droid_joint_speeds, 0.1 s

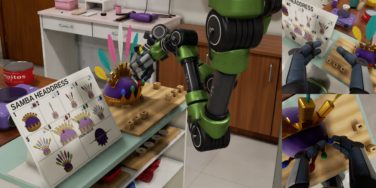R joints 18 17 105 32 -95 104, 608 -352 108, 26 -22 -94, -48 -87 7, 16, tips 0 -16 144, 12 16 145, -12 18 146. L joints -49 9 133 -21 -81 128, 500 -34 279, 77 28 -57, 34 -94 0, 39, tips 0 29 145, 12 -28 146, -12 -28 146. Torso joints 544. Base. Camera -159 1366 816, 38 -84 -39, -91 -41 0

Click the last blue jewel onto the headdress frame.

[0.19, -0.34, 0.62, 0.23, 0.10, -0.38, 0.70, 0.000, 0.000, 0.000, 0.000, 0.000, 0.000, 0.000, -0.017, -0.001, 0.00, 0.00, 0.00, 0.00, 0.00, 0.00, 0.69, 0.000, 0.000, 0.000, 0.000, 0.000, 0.000, 0.000, 0.000, 0.000, 0.000, 0.000, 0.000, 0.00]
